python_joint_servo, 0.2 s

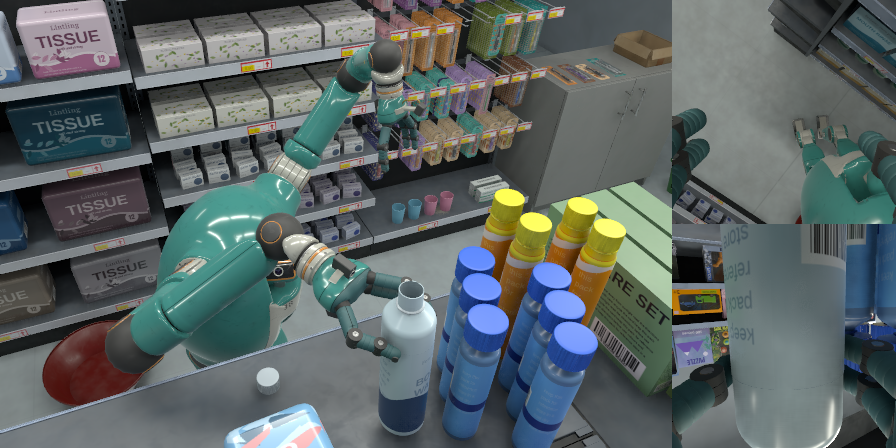R joints 143 92 -86 96 -117 71 140, 544 -411 1497, 94 -28 -18, 28 96 0, 62, tips 0 -38 145, 12 41 147, -12 40 147. L joints 161 75 -97 93 -47 108 -47, 340 205 1370, 22 -5 -97, -20 -98 0, 106, tips 0 62 147, 12 -61 147, -12 -61 147. Torso joints 474. Camera 641 -889 2078, -30 71 -64, 92 39 1
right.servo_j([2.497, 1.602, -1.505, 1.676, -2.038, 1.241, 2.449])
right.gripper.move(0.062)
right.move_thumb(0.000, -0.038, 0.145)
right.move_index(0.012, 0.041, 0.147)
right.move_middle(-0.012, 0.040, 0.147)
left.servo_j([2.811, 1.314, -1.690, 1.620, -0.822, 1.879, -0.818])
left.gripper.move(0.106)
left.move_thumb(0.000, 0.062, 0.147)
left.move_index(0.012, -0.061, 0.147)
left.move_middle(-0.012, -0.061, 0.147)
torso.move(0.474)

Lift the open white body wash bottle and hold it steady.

right.servo_j([2.541, 1.629, -1.469, 1.770, -1.970, 1.277, 2.450])
right.gripper.move(0.047)
right.move_thumb(0.000, -0.013, 0.139)
right.move_index(0.012, 0.020, 0.144)
right.move_middle(-0.012, 0.019, 0.144)
left.servo_j([2.704, 1.407, -1.444, 1.817, -0.914, 1.706, -0.844])
left.gripper.move(0.105)
left.move_thumb(0.000, 0.062, 0.145)
left.move_index(0.012, -0.060, 0.147)
left.move_middle(-0.012, -0.060, 0.147)
